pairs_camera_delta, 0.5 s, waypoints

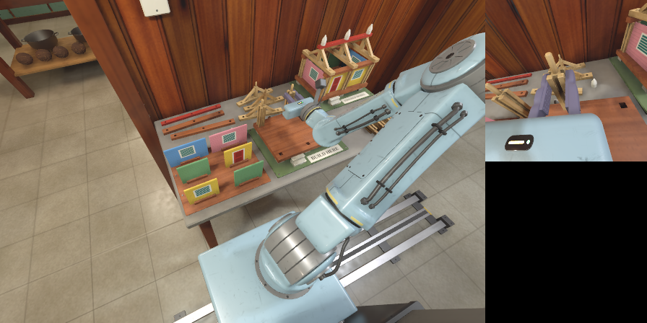R 178 -235 748, -42 -74 53, 91 -34 25, 21. Base. Camera 611, 0 -58 -81

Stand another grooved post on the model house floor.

position x=+0 y=+6 z=+7 rotation rx=+0.2 ry=-0.2 rz=-0.3 grip=-21 | base forward=+0 left=-1 turn_left=+0.0
